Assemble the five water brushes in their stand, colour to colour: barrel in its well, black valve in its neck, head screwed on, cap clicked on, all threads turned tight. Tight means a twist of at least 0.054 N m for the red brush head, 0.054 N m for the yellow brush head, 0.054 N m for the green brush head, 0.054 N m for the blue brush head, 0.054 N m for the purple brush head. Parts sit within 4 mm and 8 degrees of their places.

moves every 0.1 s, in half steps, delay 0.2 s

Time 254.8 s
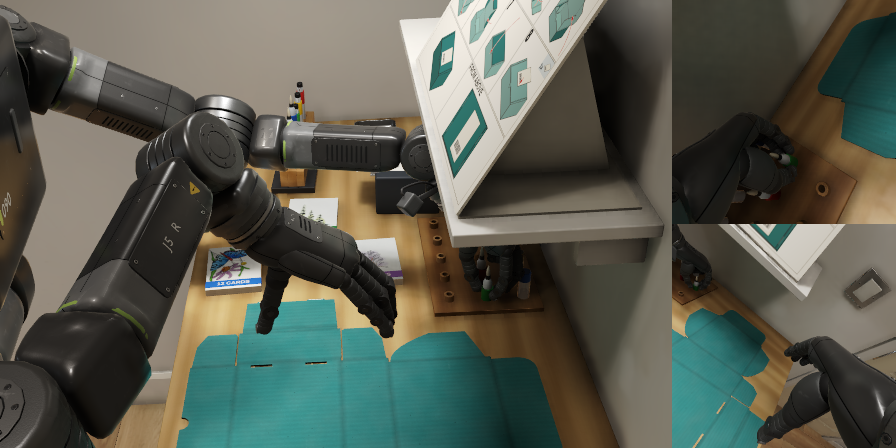C532 R494631424500600500600500509096t515488623i521606624m504606625r487607622l472604602e449593345 L550689511500600500412500548013t515468625i524439626m506440626r490460566l478461560e454636539

hold
Lt500494498i500504499m500504499r500500497
Lr500500497l500500498
Li499504499l500500498
Lr500499498l500499498
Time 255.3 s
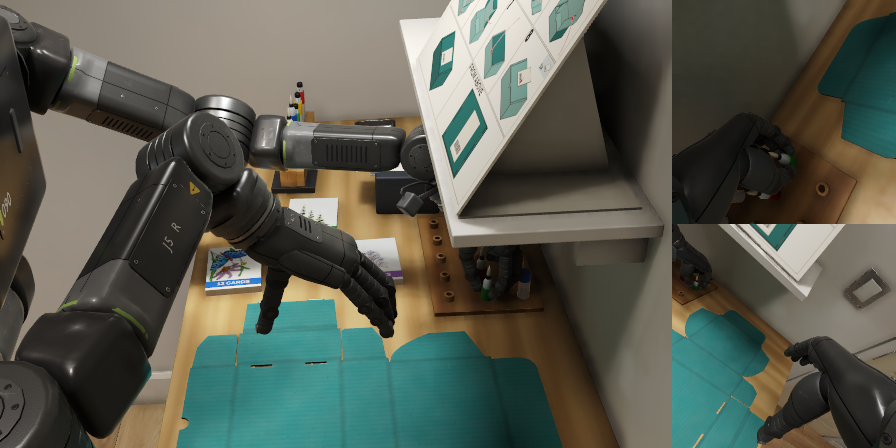C532 R494631424500600500600500509096t515488623i521606624m504606625r487607622l472604602e449593345 L550689511500600500412500548010t515466624i524441625m506441625r490460563l479461557e454636539

hold
hold
Lr500499498l500499499
L497498503
hold
L497498503
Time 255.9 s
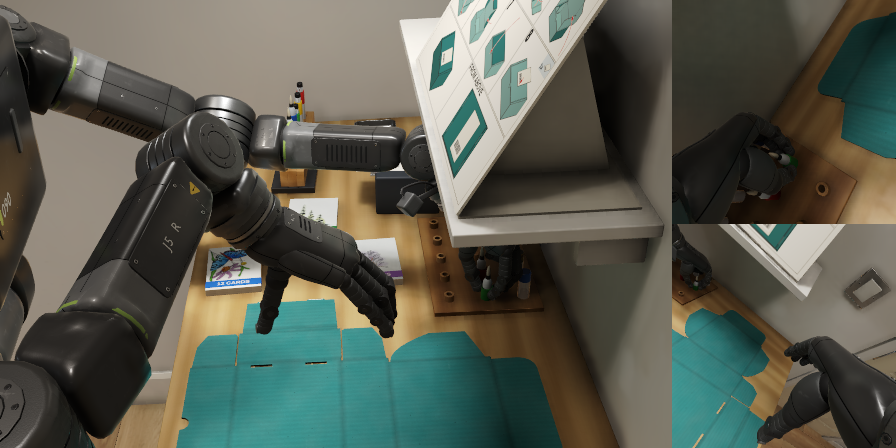C532 R494631424500600500600500509096t515488623i521606624m504606625r487607622l472604602e449593345 L550689511500600500412500548010t515467624i524441625m506442625r490458559l478459554e454636539

hold
hold
L496484501499500490500
L492470502501500481500
L485464504499498473500
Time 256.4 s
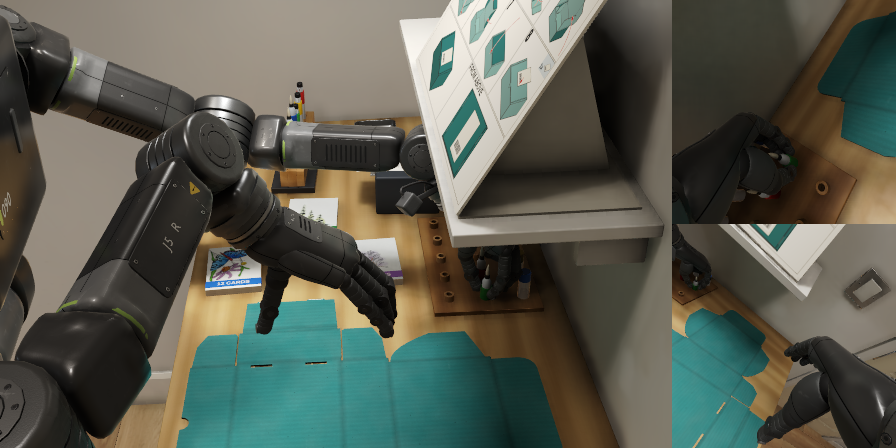C532 R494631424500600500600500509096t515488623i521606624m504606625r487607622l472604602e449593345 L550688511500600500412500548010t515467624i524441625m506442625r490458559l478459554e454636540

L478466504496496472500
L470478511490490474500
L463486517485484475500
L459496524481480476500
L461498525481478476500
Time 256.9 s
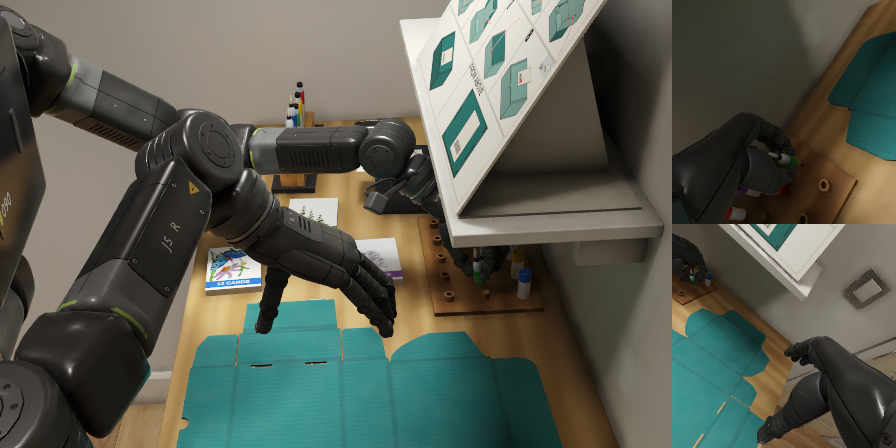C532 R494631424500600500600500509096t515488623i521606624m504606625r487607622l472604602e449593345 L545681513526597496412525540010t515467624i524441625m506442625r490458559l478459554e439648551

L462500527481476476500
L464500529481476478500
L464500533483474478500
L462498536484474480500
L462494542484472482500
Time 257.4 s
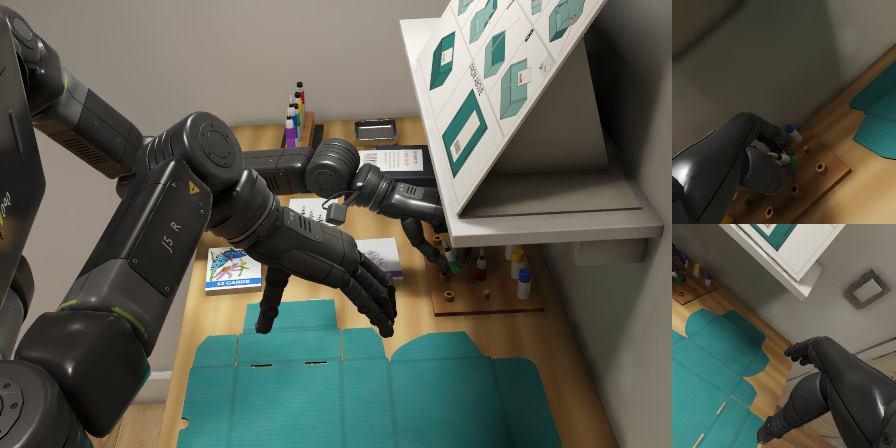C532 R494631424500600500600500509096t515488623i521606624m504606625r487607622l472604602e449593345 L537681519545589488413546518010t515467624i524441625m506442625r490458559l478459554e423659553

L462490550485470483500
L461486559488468489500
L457480570490466494500t501495499
L458474580492466502500
L460470586494464508500
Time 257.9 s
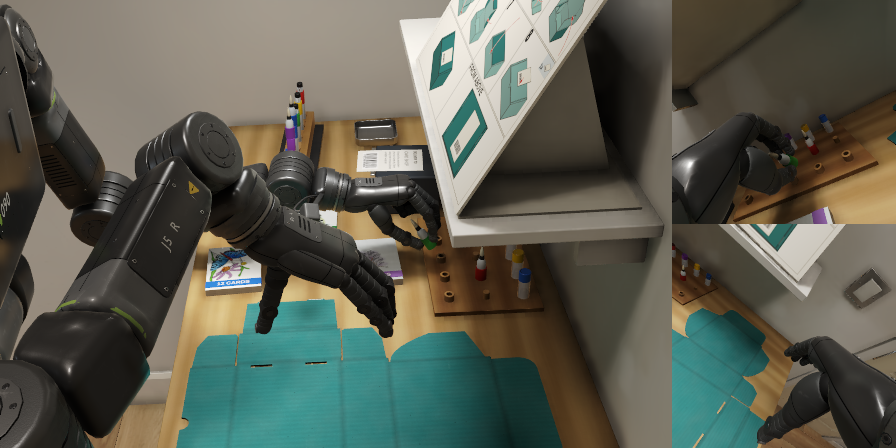C532 R494631424500600500600500509096t515488623i521606624m504606625r487607622l472604602e449593345 L527677534560580493420559486010t515467624i524441625m506442625r490458559l478459554e403670542

L463468589497464513500e492500502
L466466586498466515500e504496515
L469464588499466517500e516494512
L468466586497466518500e524496504
L470470579496466516500e528494503
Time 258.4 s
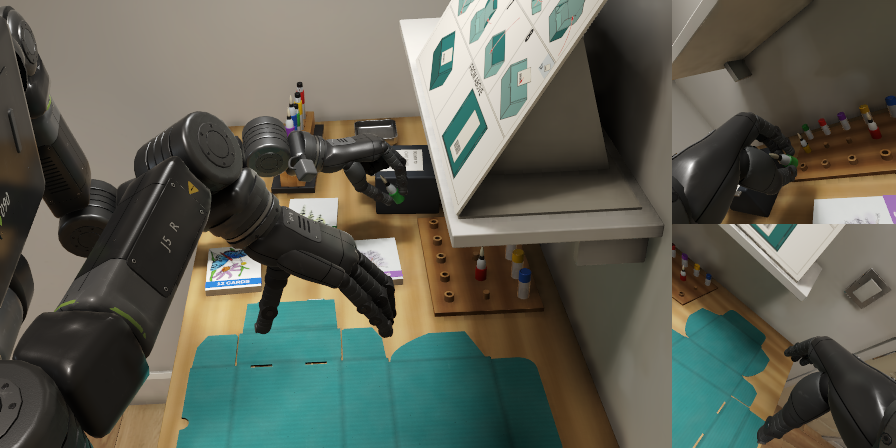C532 R494631424500600500600500509096t515488623i521606624m504606625r487607622l472604602e449593345 L517670557551586508423549459010t515467624i524442625m506442625r490458559l478459554e401671542

L471474575497466513500
L471474575497464513500
L471476573497464511500
L470478571495464512500
L471480568494464510500
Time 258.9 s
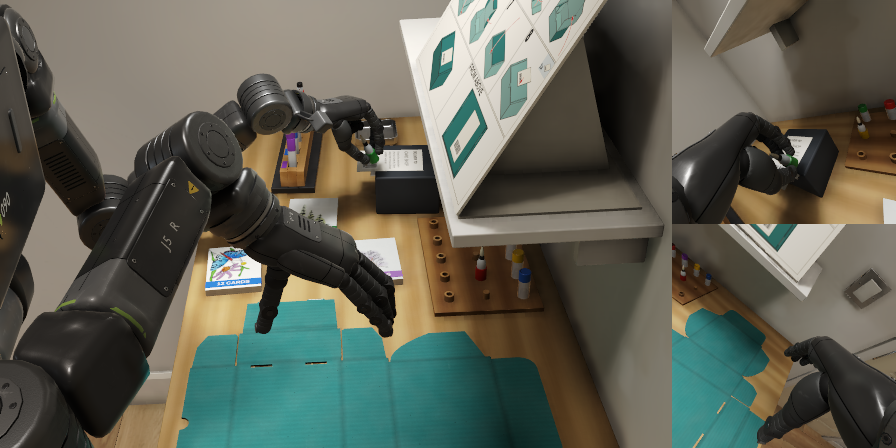C532 R494631424500600500600500509096t515488623i521606624m504606625r487607622l472604602e449593345 L508663578536591518435539435010t515467624i524442625m506442625r490458559l478459554e408669542

L471482566494464510500
L471482566494464510500
L468484565494464508500e538484504
L468484565494464508500
L466486564491464507500
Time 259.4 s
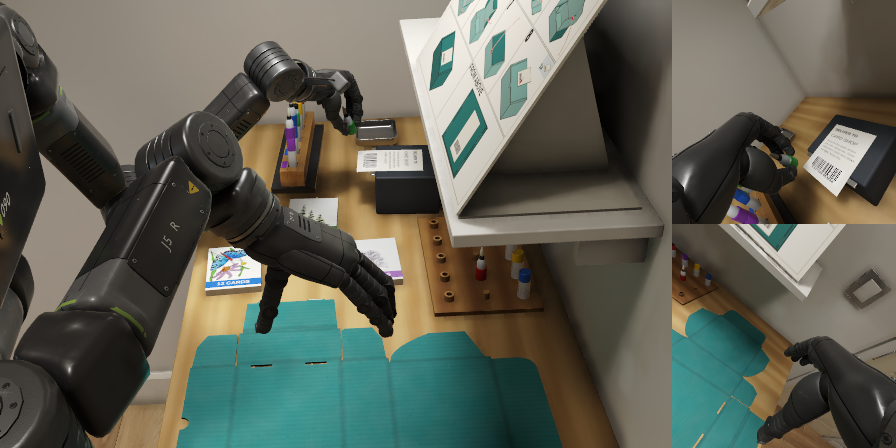C532 R494631424500600500600500509096t515488623i521606624m504606625r487607622l472604602e449593345 L500659596522595522457530415010t515467624i524442625m506442625r490458559l478459554e418665544

L464484564490464507500
L462486563488466508500
L460488563488466508500
L455492562485466506500
L453492561483468507500
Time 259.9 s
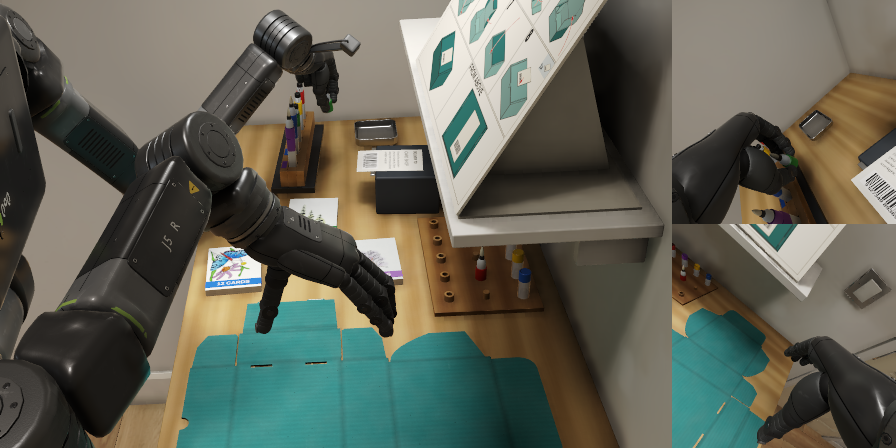C532 R494631424500600500600500509096t515488623i521606624m504606625r487607622l472604602e449593345 L491656611510598518482520404010t515467624i524442625m506442625r490458559l478459554e425660547

L452496557481470507500
L454500552481474507500
L461510540485480504500
L472516527490488503500
L485512513494494502500
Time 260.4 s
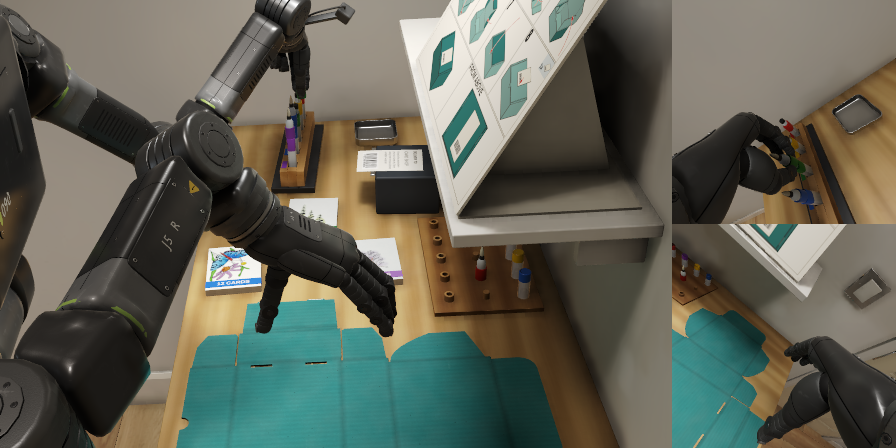C532 R494631424500600500600500509096t515488623i521606624m504606625r487607622l472604602e449593345 L479656625501600503508503400010t515467624i524442625m506442625r490458559l478459554e431653556

hold
hold
hold
hold
L499498498
hold
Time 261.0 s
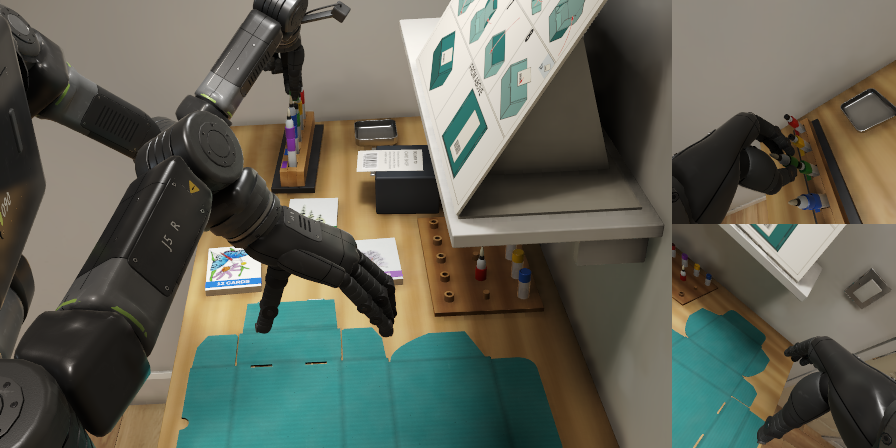C532 R494631424500600500600500509096t515488623i521606624m504606625r487607622l472604602e449593345 L477658627500600500512500401010t515467624i524442625m506442625r490458559l478459554e431651558

L499498498
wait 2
L499500498
L498504499
L498508499
L498508501
L498508501
L498508501
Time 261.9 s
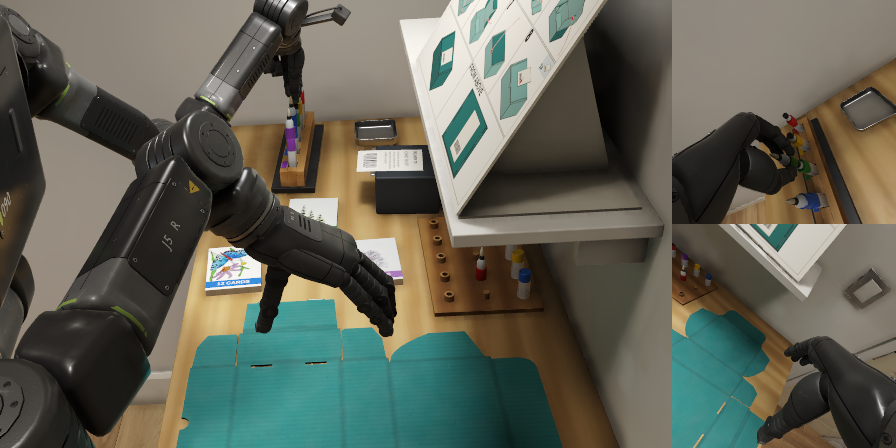C532 R494631424500600500600500509096t515488623i521606624m504606625r487607622l472604602e449593345 L477660627500600500512500401010t515467624i524442625m506442625r490458559l478459554e430652557

L499508498
L499506498
L499508498
L498508501
L498508501
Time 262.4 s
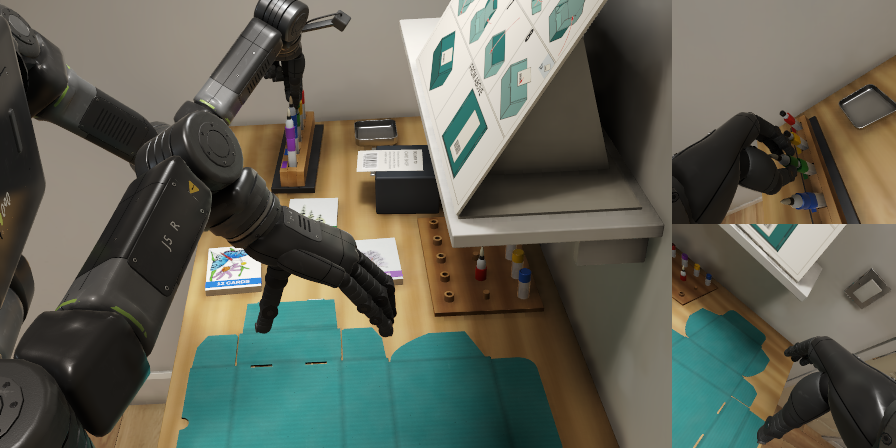C532 R494631424500600500600500509096t515488623i521606624m504606625r487607622l472604602e449593345 L477662627500600500512500401010t515467624i524442625m506442625r490458559l478459554e430653556

L498508501
L499508498
L499508498500500500500
hold
hold
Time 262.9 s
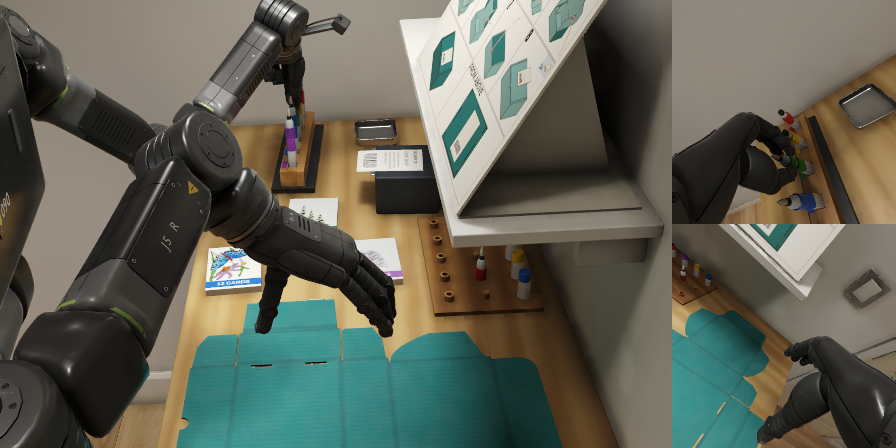C532 R494631424500600500600500509096t515488623i521606624m504606625r487607622l472604602e449593345 L477663627500600500512500401010t516467624i524442625m506443625r490458559l478459554e429654556

hold
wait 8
Lt499494498
hold
hold
L498508501
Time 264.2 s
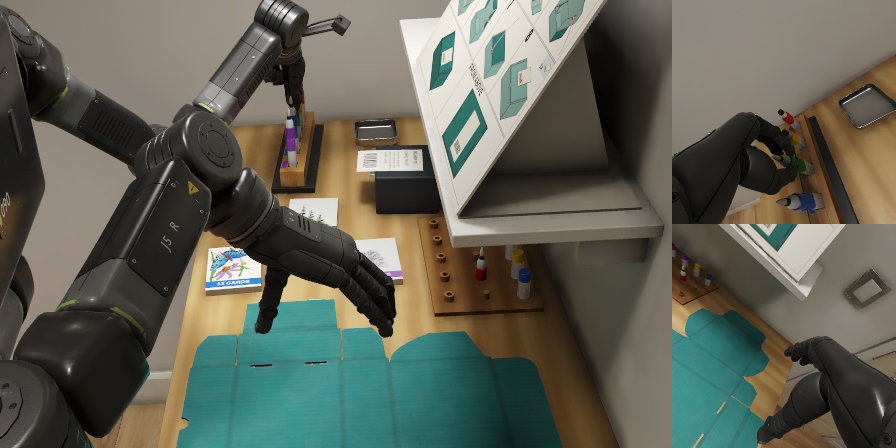C532 R494631424500600500600500509096t515488623i521606624m504606625r487607622l472604602e449593345 L477664627500600500512500401010t515468624i524442625m506442625r490458559l478459554e429654556

L498510501
hold
L499508498
hold
hold
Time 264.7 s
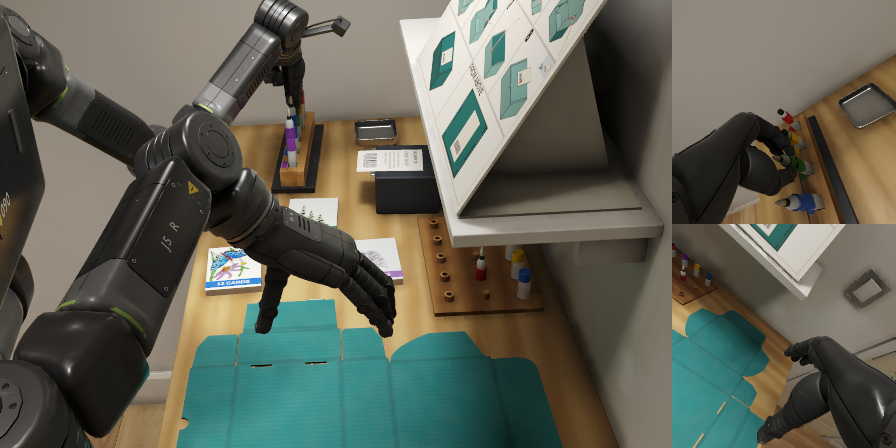C532 R494631424500600500600500509096t515488623i521606624m504606625r487607622l472604602e449593345 L477664628500600501512500401010t515468624i524442625m506442625r490458559l478459554e429654556

hold
hold
hold
hold
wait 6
Lt501494499
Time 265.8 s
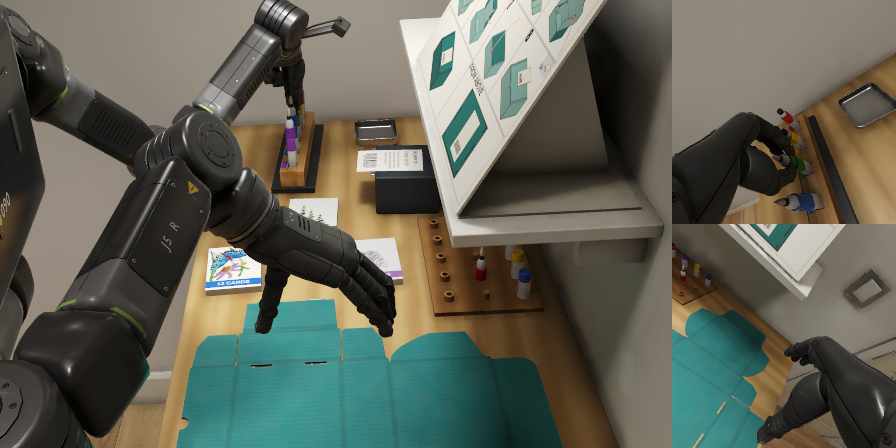C532 R494631424500600500600500509096t515488623i521606624m504606625r487607622l472604602e449593345 L477664627500600500512500401010t515468624i524442625m506442625r490458559l478459554e429654556

L500506500
L500510500
L498510501
hold
L499504498
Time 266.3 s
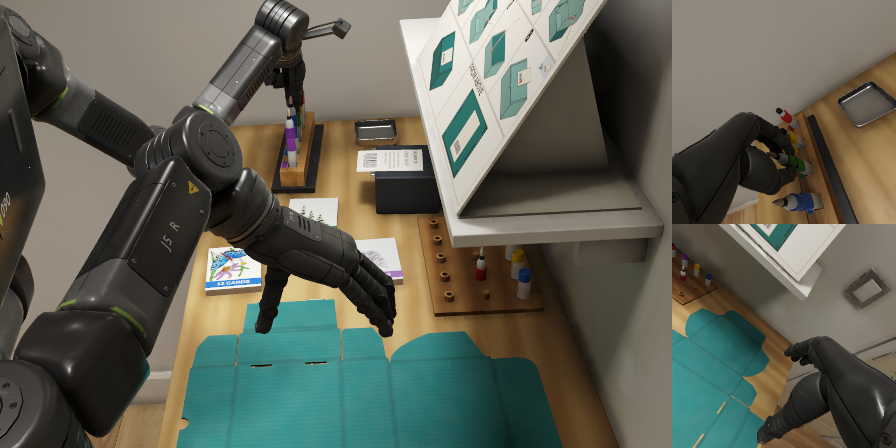C532 R494631424500600500600500509096t515488623i521606624m504606625r487607622l472604602e449593345 L477665628500600500512500401010t515467624i524442625m506443625r490458559l478459554e429654556

hold
hold
L499504498500504500500
L499504498500528500500t502490497i499505498m500503499
L500504500500556500500t502488497i499506498r500499499l500500499
L498504501498582501500i499507498r500499498l500499498e441518525
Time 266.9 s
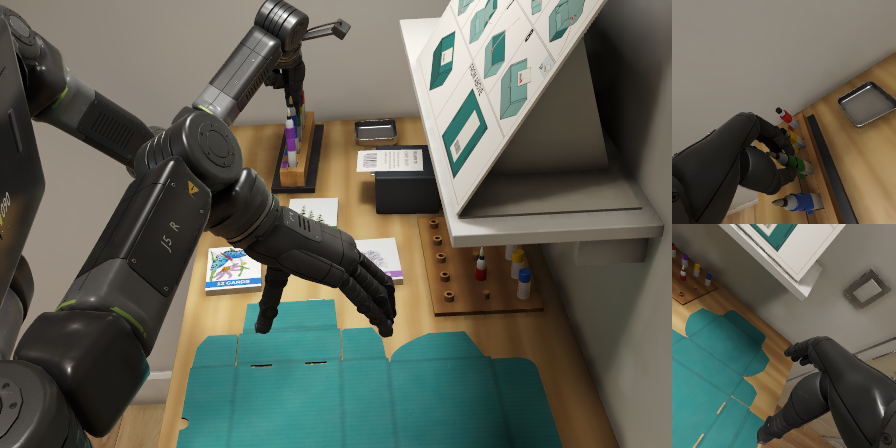C532 R494631424500600500600500509096t515488623i521606624m504606625r487607622l472604602e449593345 L477665627501600500511500401009t515467624i524442625m506443625r490458559l478459554e428655555

L498504501500592500500t502488497m500504499
L498504501500574500500r499499498
L500504500500550500500t501491497m500503499l500500499
L502504499500538500500t500493498i498506498m500502499
L501504498500536500500t500495498i499505498m500501499
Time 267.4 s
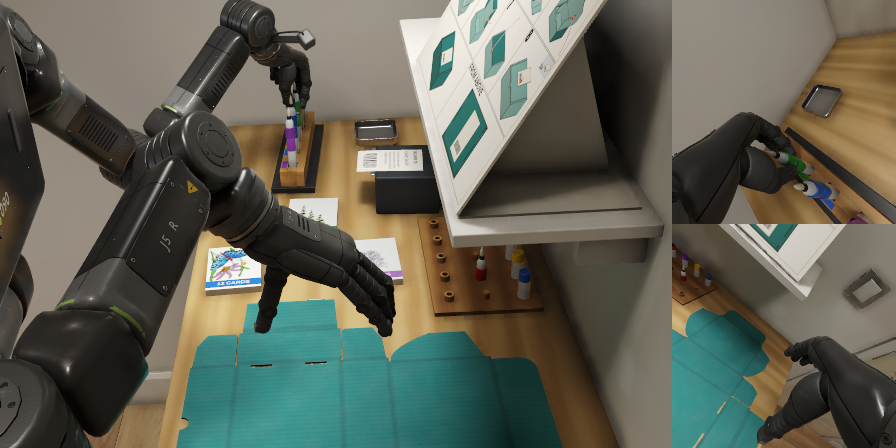C532 R494630424500600500600500509096t515488623i521606624m504606625r487607622l472604602e449593345 L477665628500600500451500413008t516466624i524441625m506444625r490457557l478458552e416658561

L499504498500534500500t500495499i499504499r500501501l501500501
L500504500500538500500l501501501
L500504500498562501500t501490497i499506498m500502499
L500504500499588502500t501489497
L500504500500600500500t501491498r500499499l500499499
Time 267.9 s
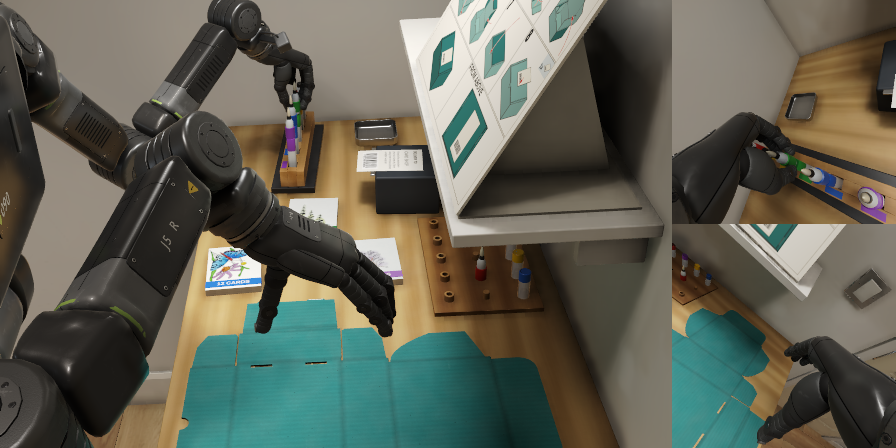C532 R494631424500600500600500509096t515488623i521606624m504606625r487607622l472604602e449593345 L477666628500600501425501433009t516467624i524442625m506443624r490458557l478458552e411657565

L500504500500602500500t501491497i498506498
L499502498500602500500t501490497e511442555
L501504498500604500500
L501504498498604499500i499507498
L499502498498602501500t501492498i499505499
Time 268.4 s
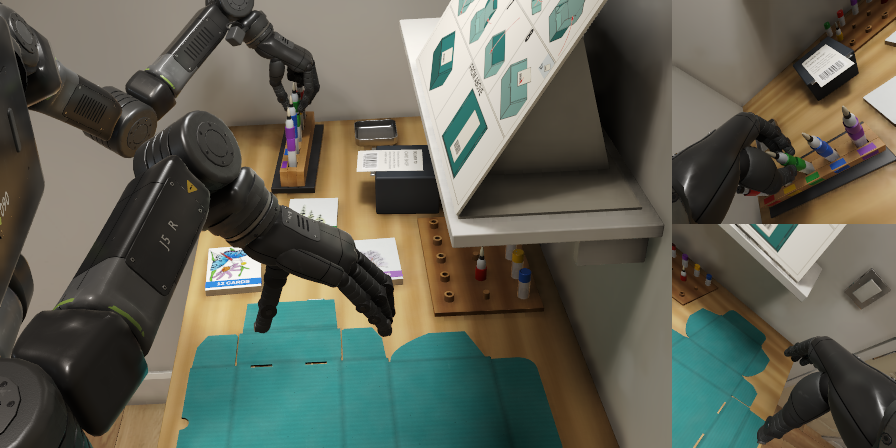C532 R494630424500600500600500509096t515488623i521606624m504606625r487607622l472604602e449593345 L477666628499600501401499511008t516466624i524442625m506443624r490457556l478458551e408646579

L499502498500592500500t500497499i500502499m500501500
L499502498500572500500t500501500i500499500m500499500
L498492499500528500500t500501500i500499500m500498500
L498482499500486500500t500502500i500498500m500497500
L498482499499452498500t500502500i499498500m500497500
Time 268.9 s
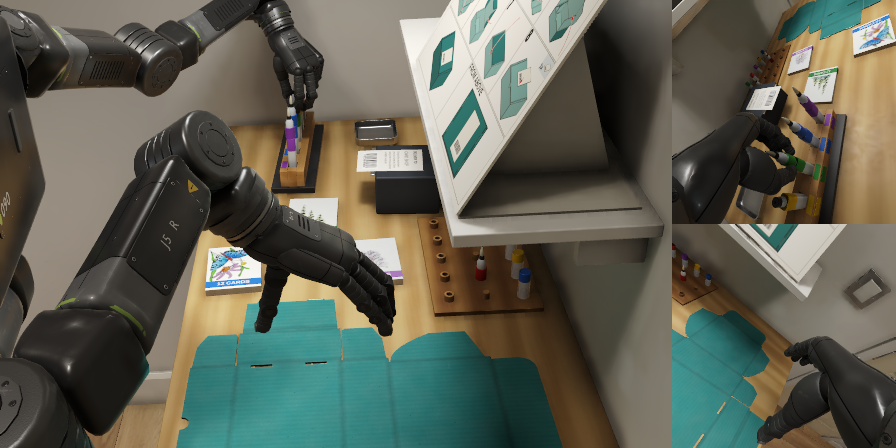C532 R494630424500600500600500509096t515488623i521606624m504606625r487607622l472604602e449593345 L477666627500600500440500580010t516467624i524441625m506443624r490457556l478458551e421623589

L498488499499430498500t500505500i500493500m500493501r500501501l500501501
L498496499500410500500i500494500m500493501r500500503l500500503e448590465
L499498498500396500500r500501504l500501504
L499498498500388500500r500501503l501502506
L499496498500388500500m500499500r500503504e479572441
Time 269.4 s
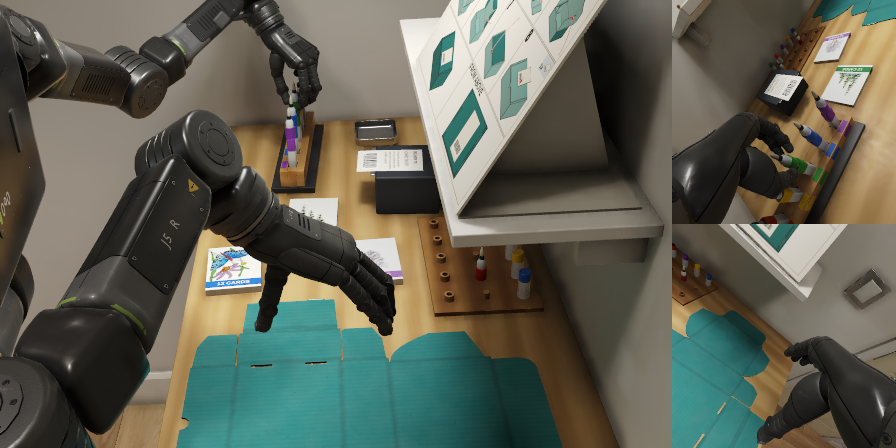C532 R494630425500600500600500509096t515488623i521606624m504606625r487607622l472604602e449593345 L477664628500600500412500548022t516472624i524435626m506436625r490458557l478459552e412636586

L499496496500388500500r500502504l501500502
L499496498500390500500t499500500r500502503l500500502
L501496498500390500500r500500502e532534443
L503496497500390500500r500500502
L503496495501388502500
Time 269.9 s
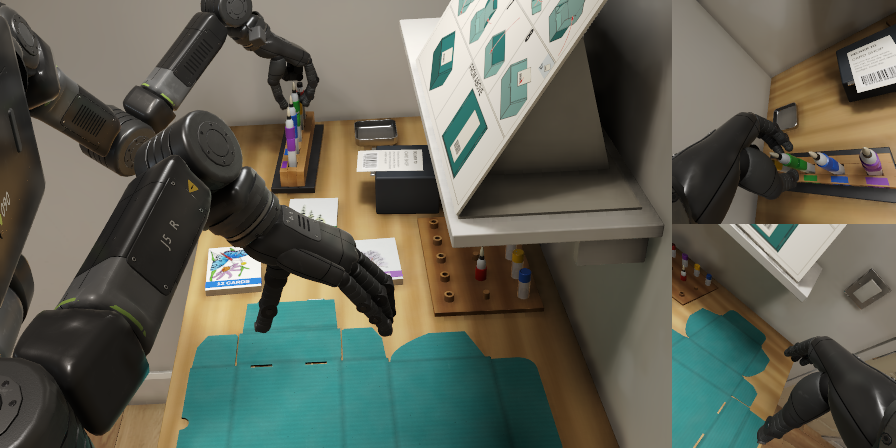C532 R494630424500600500600500509096t515488623i521606624m504606625r487607622l472604602e449593345 L476664628500600500418500443025t515473624i524433625m506433625r490461564l478460558e409656568

L503496497501392502500t500497500i500503500m500502500
L503496497501402502500t500495500i500505500m500505500r500499501
L503496497501418502500i500505500l501500500
L501496498501452502500t500496500i500506500m500505500
L501496498501482502500t500496500m500504500
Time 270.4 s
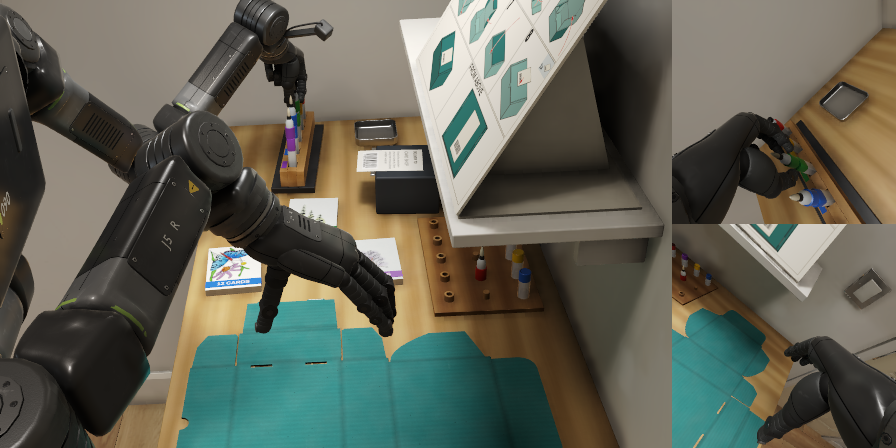C532 R494631424500600500600500509096t515488623i521606624m504606625r487607622l472604602e449593345 L476664628501600500490500400020t515471624i524436626m506435625r490460566l478460559e422656560

Lt500499500i499501500m500501500
Lt501492498i499504499m500503499r500500498l500500499
Lt501490497i499505498m500504498r500500497l500500497
Lt501493498m500503499
Lt501492497i499506498m500504498r500500497
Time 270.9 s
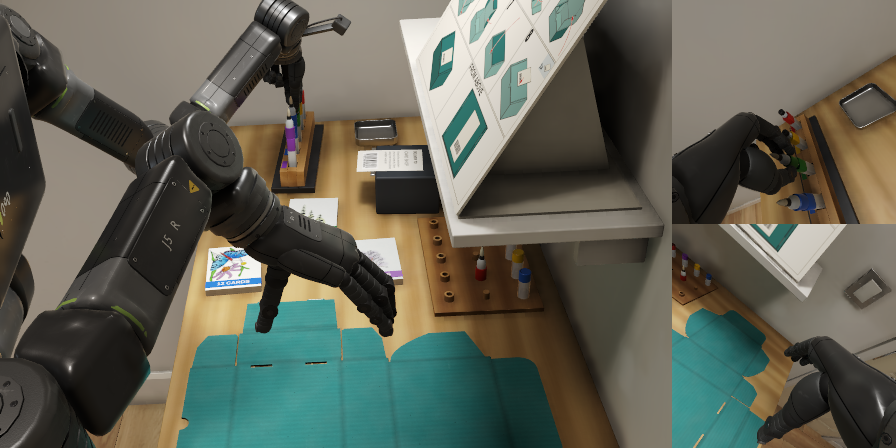C532 R494631424500600500600500509096t515488623i521606624m504606625r487607622l472604602e449593345 L477663628500600500512500401012t515467624i524440626m506440625r490460566l479460559e427654558

Lt501490497i499506498m500505498r500500497l501499498
Lt501488497i498507498m500506498l501499498
L498498499500514500500t501487496r500500497l501499498
L498498499500540500500l500500498
L498500501500566500500t502489497i499507498m499505498r500499497l500500498
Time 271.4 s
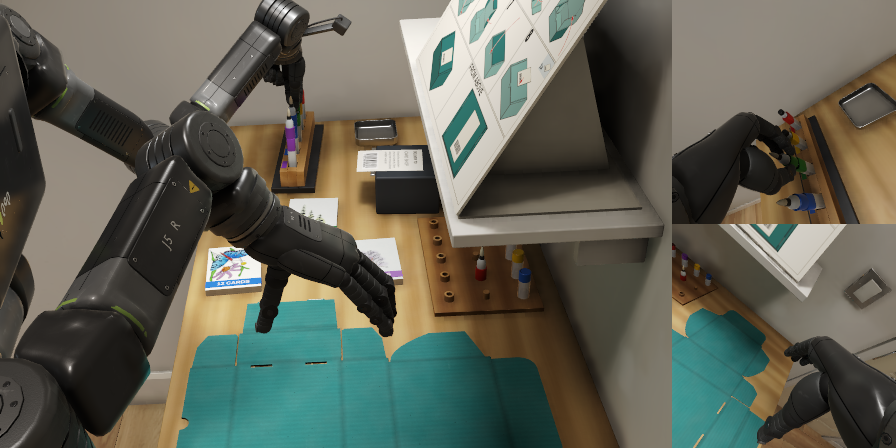C532 R494631424500600500600500509096t515488623i521606624m504606625r487607622l472604602e449593345 L477663627500600500511500401009t515466624i524441625m507441625r490460561l479459555e426654559

L498498501499586498500t501490497i499506498l500500498
L498498499499596498500i499507498r500499498l500499498
L498498499500602500500t501489497r500499498
L498498501500602500500m500504498l500499499
L498498501500602500500
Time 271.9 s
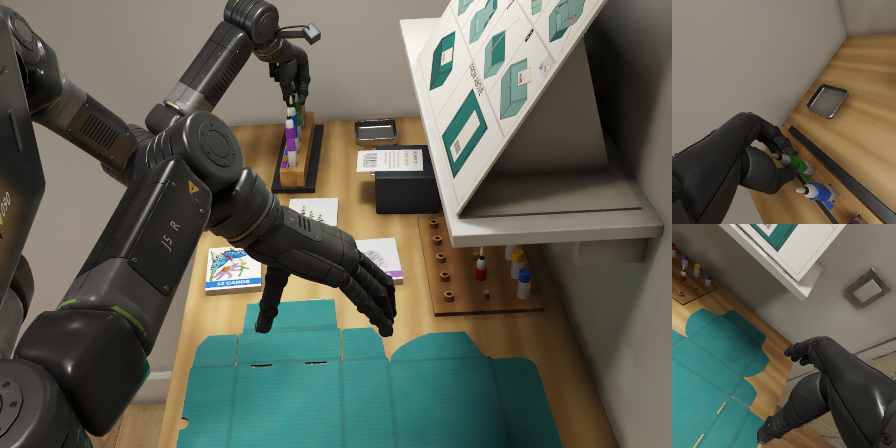C532 R494631424500600500600500509096t515488623i521606624m504606625r487607622l472604602e449593345 L477664627500600500453500412009t515466624i524441626m506442625r490459558l479459552e415657563

L498498501499602498500t500491497i499506498m500503498r499499499
L498498501498602499500t500492497i499505498m500503499
L498498501498602501500t500493498
L500498500500602500500t500492498r500499500
L500498500499602498500t501489497i499507498m500505498
